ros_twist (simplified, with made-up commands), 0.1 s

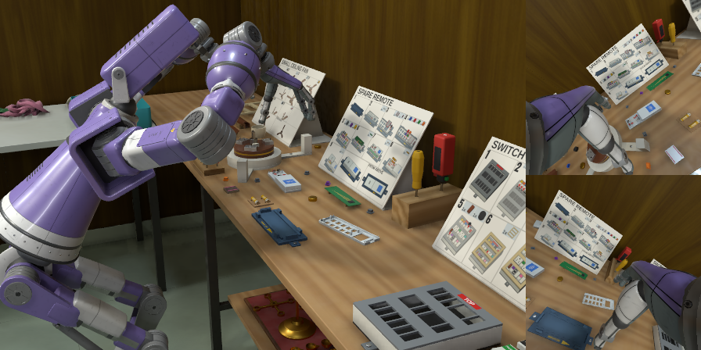R 497 -225 309, 0 0 -100, 100 0 0, 96, tips 15 -12 123, 21 106 124, 4 106 125, -13 107 122. L 463 176 280, 0 0 -100, -100 0 0, 72, tips 15 12 123, 15 -106 124, 6 -44 75, -10 -40 67. Base. Camera 30 -1661 696, 26 91 -34, 96 -28 -3

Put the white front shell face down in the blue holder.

right_twist: {linear: {x: 0.000, y: 0.000, z: 0.000}, angular: {x: 0.00, y: 0.00, z: 0.00}}
right_gripper: {position: 0.096}
right_thumb: {thumb_x: 0.000, thumb_y: 0.000, thumb_z: 0.000}
right_index: {index_x: 0.000, index_y: 0.000, index_z: 0.000}
right_middle: {middle_x: 0.000, middle_y: 0.000, middle_z: 0.000}
right_ring: {ring_x: 0.000, ring_y: 0.000, ring_z: 0.000}
left_twist: {linear: {x: 0.000, y: 0.000, z: 0.000}, angular: {x: 0.00, y: 0.00, z: 0.00}}
left_gripper: {position: 0.072}
left_thumb: {thumb_x: 0.000, thumb_y: 0.000, thumb_z: 0.000}
left_index: {index_x: 0.000, index_y: 0.000, index_z: 0.000}
left_middle: {middle_x: 0.000, middle_y: 0.000, middle_z: 0.000}
left_ring: {ring_x: 0.000, ring_y: 0.000, ring_z: 0.000}
cmd_vel: {linear: {x: -0.040, y: -0.042}, angular: {z: -0.55}}
